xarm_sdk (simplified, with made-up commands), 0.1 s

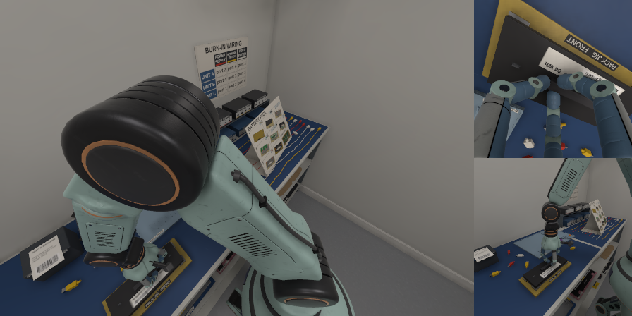R 309 241 49, 1 -1 -100, 1 100 -1, 11, tips 0 -13 145, 13 7 145, -12 7 145. Base. Camera 25 147 680, 47 -53 -70, -75 -66 0
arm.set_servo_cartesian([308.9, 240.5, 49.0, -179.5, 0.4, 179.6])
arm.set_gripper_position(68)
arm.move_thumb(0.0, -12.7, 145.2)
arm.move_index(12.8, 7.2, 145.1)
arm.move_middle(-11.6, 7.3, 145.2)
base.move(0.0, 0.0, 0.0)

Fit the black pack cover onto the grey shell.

arm.set_servo_cartesian([308.2, 241.3, 47.0, -179.6, 0.2, 179.5])
arm.set_gripper_position(81)
arm.move_thumb(0.0, -14.7, 145.2)
arm.move_index(14.8, 8.2, 145.1)
arm.move_middle(-13.6, 8.3, 145.2)
base.move(0.0, 0.2, 0.0)
